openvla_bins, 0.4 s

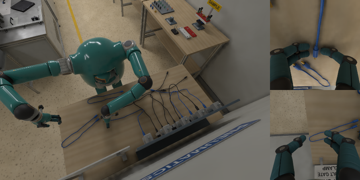R -524 215 778, -2 48 88, 92 -34 21, 50, tips 0 -34 146, 12 33 147, -12 33 147. L -222 247 968, -18 50 85, 24 86 -45, 25, tips 0 22 129, 12 -20 129, -12 -21 130. Base. Camera 974, 2 -47 -88

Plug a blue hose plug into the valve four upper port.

128 128 128 128 128 128 102 128 128 128 128 128 128 128 128 128 128 127 126 128 128 128 47 128 126 128 128 130 128 128 130 128 128 128 128
